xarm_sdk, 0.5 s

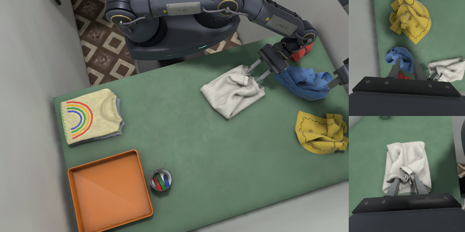R 353 211 53, 22 -71 -67, -95 -30 0, 40. L 504 403 201, 0 0 -100, 1 -100 0, 35. Base. Camera 653 -196 984, -24 7 -97, 29 96 0
right.set_servo_cartesian([353.3, 210.8, 53.4, -180.0, -47.8, -72.4])
right.set_gripper_position(308)
left.set_servo_cartesian([503.5, 402.6, 201.1, -179.7, 0.2, 0.8])
left.set_gripper_position(270)
base.move(0.0, 0.0, 0.0)

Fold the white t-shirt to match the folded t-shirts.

right.set_servo_cartesian([349.2, 224.8, 60.6, -180.0, -46.6, -72.4])
left.set_servo_cartesian([503.6, 402.7, 201.3, -179.7, 0.2, 0.8])
base.move(0.2, -0.2, 0.0)
